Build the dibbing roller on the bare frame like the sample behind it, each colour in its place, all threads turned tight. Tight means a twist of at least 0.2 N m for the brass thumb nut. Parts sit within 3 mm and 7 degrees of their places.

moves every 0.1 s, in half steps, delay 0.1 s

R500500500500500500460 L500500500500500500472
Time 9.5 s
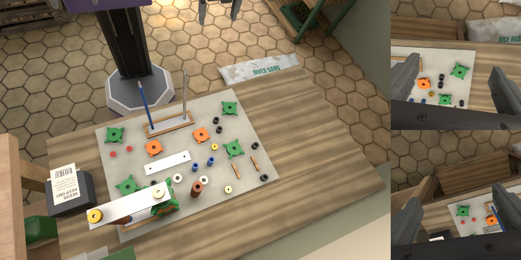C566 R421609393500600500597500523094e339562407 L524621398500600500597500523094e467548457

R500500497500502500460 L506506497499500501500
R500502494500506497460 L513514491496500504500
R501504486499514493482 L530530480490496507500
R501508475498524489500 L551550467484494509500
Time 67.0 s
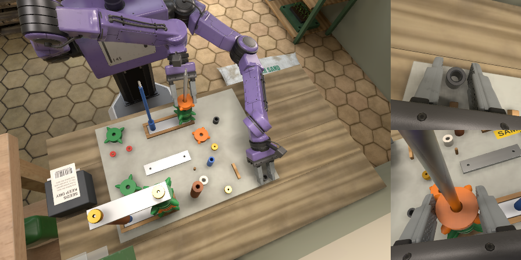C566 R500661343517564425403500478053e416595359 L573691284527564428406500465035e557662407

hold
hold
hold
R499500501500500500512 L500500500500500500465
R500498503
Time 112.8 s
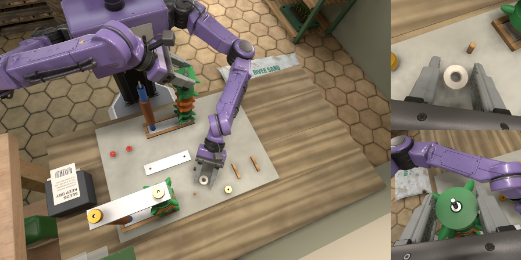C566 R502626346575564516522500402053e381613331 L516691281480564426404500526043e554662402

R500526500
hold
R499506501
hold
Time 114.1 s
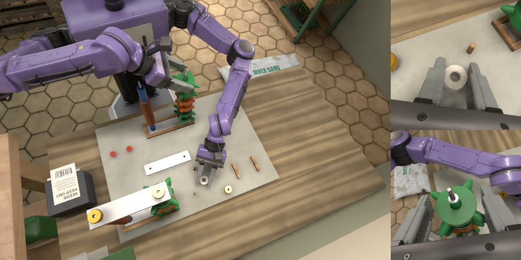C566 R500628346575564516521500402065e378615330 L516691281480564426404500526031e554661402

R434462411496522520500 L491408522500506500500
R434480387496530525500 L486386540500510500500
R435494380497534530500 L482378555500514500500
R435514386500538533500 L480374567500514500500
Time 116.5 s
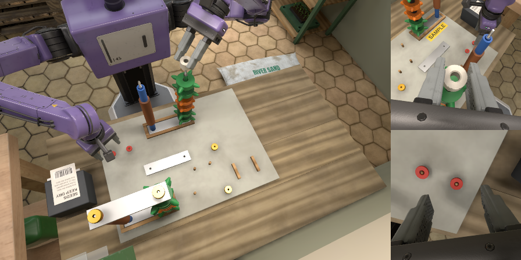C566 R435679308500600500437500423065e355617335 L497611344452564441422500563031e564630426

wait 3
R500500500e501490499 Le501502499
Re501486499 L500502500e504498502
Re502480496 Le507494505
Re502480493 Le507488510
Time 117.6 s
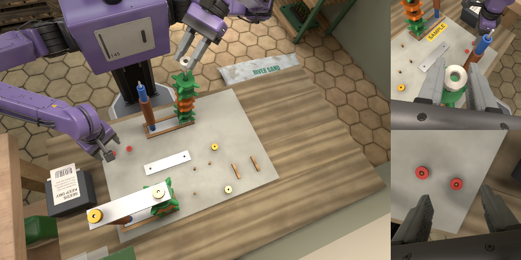C566 R435679308500600500437500423065e356612334 L497611343452564441422500563031e565628427

Re503468489 Le509474519
Re503464489 Le509470522
Re506464489 Le508468523
Re506466489 Le506468521
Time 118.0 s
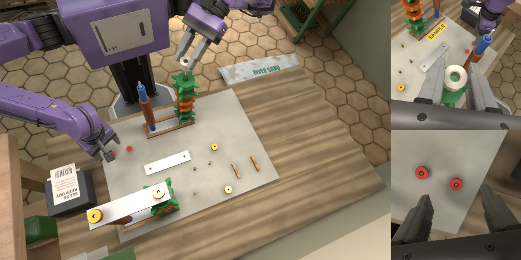C566 R435679308500600500436500423065e356607332 L497611343452564441422500563031e566624430

Re506466489 Le506470521
Re506466489 Le506468521
Re506466489 Le505466520
Re509466489 Le503464521
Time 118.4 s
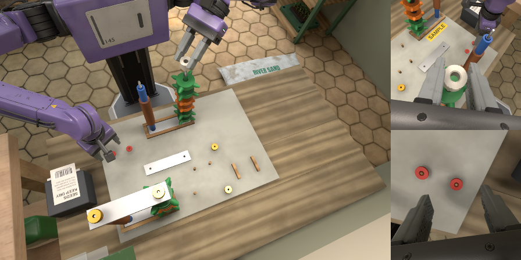C566 R435679308500600500437500423065e357601330 L497611343452564441423500563031e568618434

R500498500e507468490 Le505466520
R500498500e507470490 Le504468519
Re506474492 Le502472514
Re507478493 L500498500e501476513
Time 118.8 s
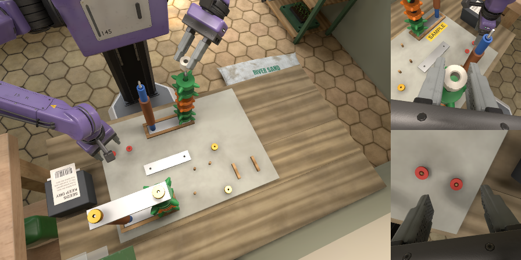C566 R435679308500600500437500423065e359595329 L497611343452564441422500563031e568612437

Re506482495 Le501480510
R500498500
Re503490497 Le500488506
hold
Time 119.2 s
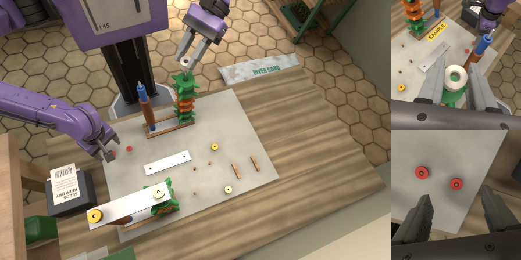C566 R435679308500600500437500423065e360592328 L498611343452564441422500563031e568609439

hold
hold
hold
L501508501
L501520501
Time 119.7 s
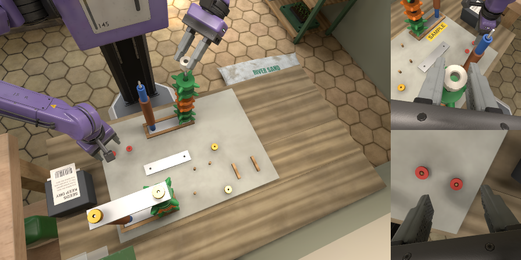C566 R435679308500600500437500423065e360591327 L497611343452564441422500563031e568608440

L501532501
L501536501
L500534500
L499530501
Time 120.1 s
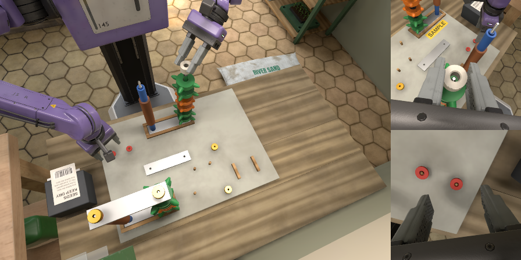C566 R435679308500600500437500423065e360591328 L498616344452564441422500563031e569609441

L500526500
L500524500
L500526500
L500530500
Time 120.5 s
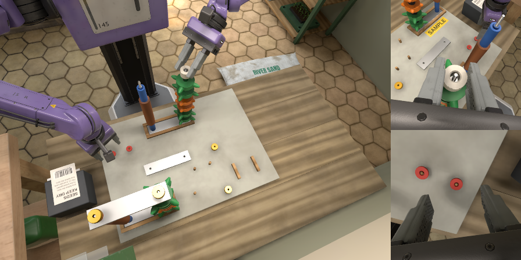C566 R435679308500600500437500423065e360591328 L498620344452564441422500563031e569610443

L500528500
L500522500
hold
hold
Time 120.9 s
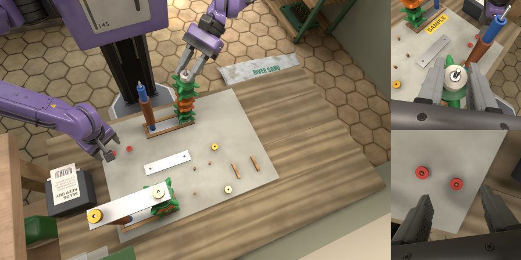C566 R435679308500600500437500423065e360591327 L498625344452564441423500563031e569611444

hold
hold
L500500500500500500520
L501496501
L505488506
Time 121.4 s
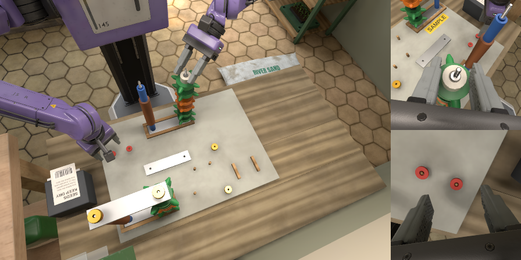C566 R435679308500600500437500423065e360591328 L498625344452564441422500563050e569611444

L509476513
L513464518499502499500
L511456515499504499500
L496462490501510499500
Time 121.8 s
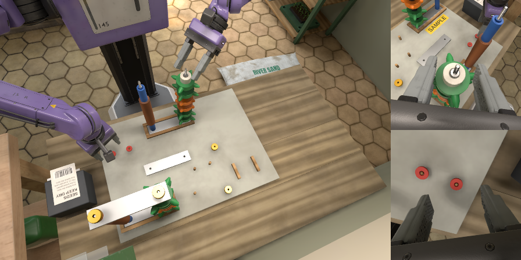C566 R435679308500600500437500423065e360591328 L499621346452564441423500564051e569610446

L475474458501516499500
L451492423501524499500
L435508400503528497500e476508359
L426524388503530497500e463514349
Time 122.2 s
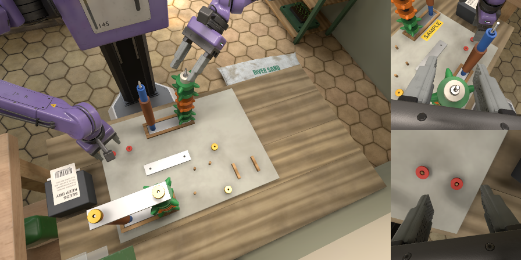C566 R435679308500600500437500423065e360591328 L495617338446565446429500571051e568610437

L426542388503530497500
L435564394500528497500
L447584402500526497500
L462604415500524497500
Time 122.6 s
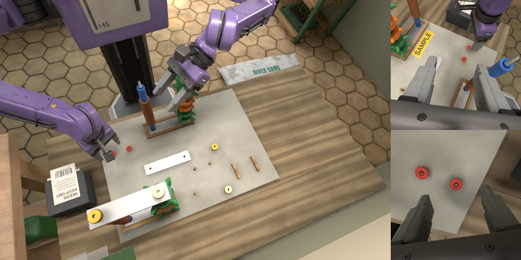C566 R435679308500600500437500423065e360591328 L484625320439567458443500582051e562612413

L477620428502522496500
L490632442502520496500
L499638452500516497500
L506642459500514497500
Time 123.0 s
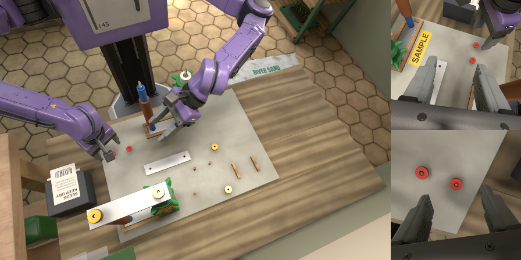C566 R435679308500600500437500423065e360591328 L480644308436569467454500589051e554618401

L510642464500514497500
L511636468500512497500
L510624472500512497500
L508596479500508497500
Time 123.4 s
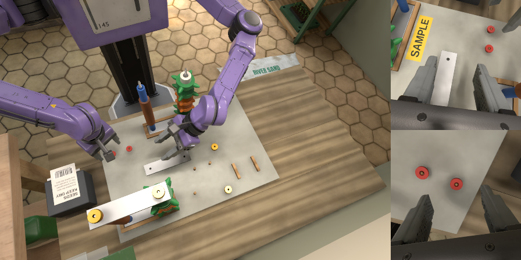C566 R435679308500600500437500423065e360591328 L481667302434570472461500592051e548627396

L505566485500506497500
L503536492
hold
hold
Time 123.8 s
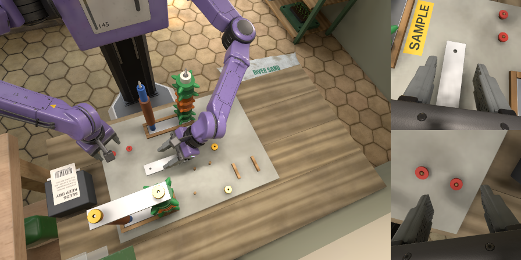C566 R435679308500600500437500423065e360591328 L482678300434571475465500594051e543632393

hold
L500500500
hold
L500504500
L500510500
L500522503
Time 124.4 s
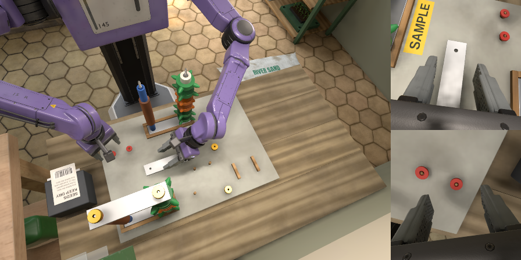C566 R435679308500600500437500423065e360591328 L482678299434571475465500594051e543632393

L500538503
L500552503
L500560500
L501556499
